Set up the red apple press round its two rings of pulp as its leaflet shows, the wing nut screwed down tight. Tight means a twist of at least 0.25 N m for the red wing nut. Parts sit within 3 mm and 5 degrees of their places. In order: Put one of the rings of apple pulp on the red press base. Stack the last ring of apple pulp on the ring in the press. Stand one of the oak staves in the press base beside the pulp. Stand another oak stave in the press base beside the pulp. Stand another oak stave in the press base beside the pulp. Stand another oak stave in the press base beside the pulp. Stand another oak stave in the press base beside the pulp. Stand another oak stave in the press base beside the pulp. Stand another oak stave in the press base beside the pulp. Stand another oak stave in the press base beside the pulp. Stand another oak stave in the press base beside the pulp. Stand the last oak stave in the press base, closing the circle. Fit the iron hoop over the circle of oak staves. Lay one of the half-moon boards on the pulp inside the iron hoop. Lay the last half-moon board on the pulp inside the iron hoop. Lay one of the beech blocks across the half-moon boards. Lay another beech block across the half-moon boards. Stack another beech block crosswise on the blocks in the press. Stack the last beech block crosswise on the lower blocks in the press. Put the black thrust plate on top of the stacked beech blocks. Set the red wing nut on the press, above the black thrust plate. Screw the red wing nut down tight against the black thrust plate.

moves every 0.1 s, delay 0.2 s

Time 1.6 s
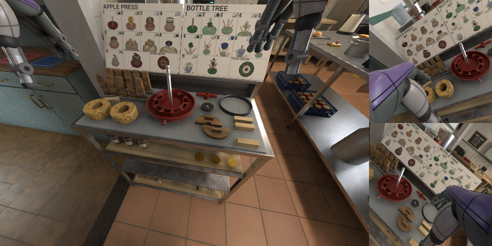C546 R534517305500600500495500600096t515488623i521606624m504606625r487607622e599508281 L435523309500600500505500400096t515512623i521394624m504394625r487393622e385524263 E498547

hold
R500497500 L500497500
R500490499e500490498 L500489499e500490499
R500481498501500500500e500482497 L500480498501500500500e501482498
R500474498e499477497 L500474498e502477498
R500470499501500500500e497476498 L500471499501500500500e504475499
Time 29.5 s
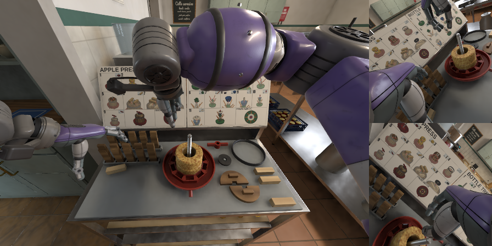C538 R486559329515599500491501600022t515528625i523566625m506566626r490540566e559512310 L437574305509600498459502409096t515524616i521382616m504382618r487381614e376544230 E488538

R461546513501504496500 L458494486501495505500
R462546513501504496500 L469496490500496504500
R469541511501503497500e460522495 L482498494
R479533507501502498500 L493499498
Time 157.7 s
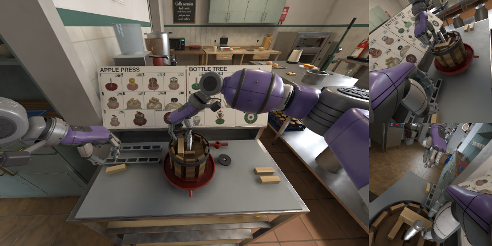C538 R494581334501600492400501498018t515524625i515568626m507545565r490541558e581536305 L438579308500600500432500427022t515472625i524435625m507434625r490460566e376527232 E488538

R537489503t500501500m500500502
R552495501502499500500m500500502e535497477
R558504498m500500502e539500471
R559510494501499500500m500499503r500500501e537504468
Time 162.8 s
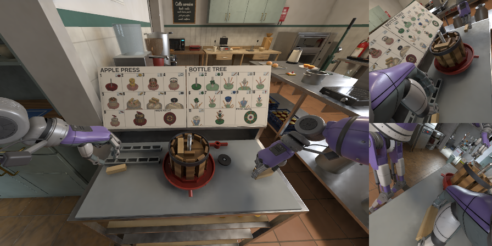C538 R572611316500600500405500469048t515504625i516589626m506544565r490541557e619537263 L438579308500600500432500427022t515472625i524435625m507434625r490460566e376527233 E488538

R474510499499480500500
R488507498500490500500
R496503499
R499500499500499500500
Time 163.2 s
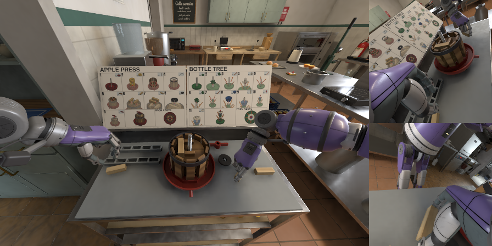C538 R555615317500600500429500429048t515504625i516589626m506545563r490542556e609543281 L438579308500600500432500427022t515472625i524435625m507434625r490460566e376527232 E488538

R500500500
hold
hold
R500501500501500501500
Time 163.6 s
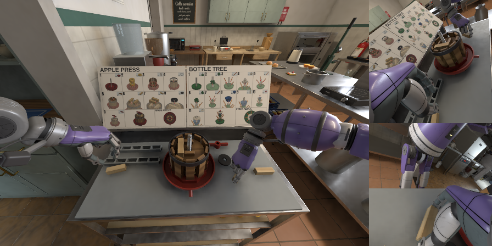C538 R554615317500600500432500427048t515504625i516589626m506545562r490542556e608544282 L438579308500600500432500427022t515472625i524435625m507434625r490460566e376527232 E488538

R500503500501500502500
R500507500
R501510499
R500510499
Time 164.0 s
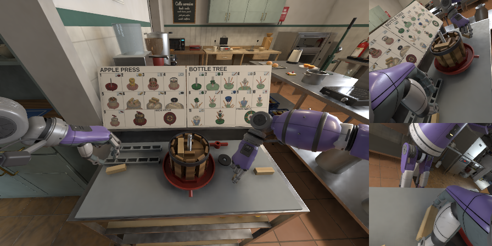C538 R554616317499600501432500427048t515504625i516589626m506545562r490542556e608544282 L438579308500600500432500427022t515472625i524435625m507434625r490460566e376527232 E488538

R500507500
R500504500t502520499r499501500
R500502500
R500501500
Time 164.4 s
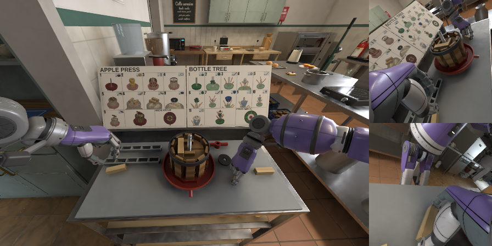C538 R554620317499600501432500427048t515504625i516589626m506545562r490542556e607545282 L438579308500600500432500427022t515472625i524435625m507434625r490460566e376527232 E488538

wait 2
Rt501516500i501484500
R500499500t500505500i500495500
Rt500499500i500501500
Rt500499500i500501500
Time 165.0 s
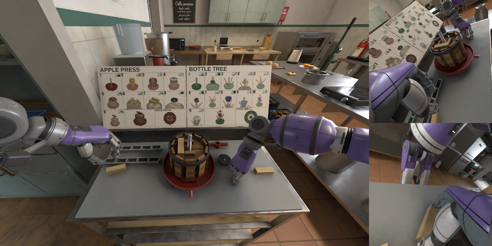C538 R554620317499600501432500427049t515503625i516589626m506545562r489543556e607546283 L438579308500600500432500427022t515472625i524435625m507434625r490460566e376527232 E488538

Rt500498500i500502500
R500499500t500498500i500502500
R500492500t500495500i500506500m500499502r500499501
R500485500500501500500m500499506r500499505
